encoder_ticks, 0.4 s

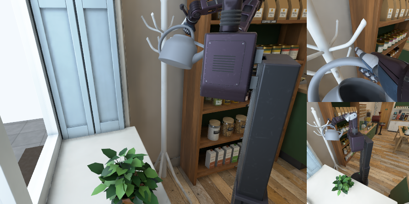R joints 26 136 -11 131 80 -74 150, 360 -426 624, 67 -10 -73, -18 -98 -3, 0, tips 55 80 67, 17 32 57, 5 33 54, -8 31 50, -18 32 51. Torso joints 913. Camera -22 705 657, 43 -82 -37, -89 -45 -2
2346,3591,1921,3538,2957,1202,3757,0,55,80,67,17,32,57,5,33,54,-8,31,50,-18,32,51,913

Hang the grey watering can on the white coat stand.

2347,3592,1922,3536,2966,1202,3752,0,54,80,67,16,34,53,4,36,52,-9,33,47,-17,33,48,913
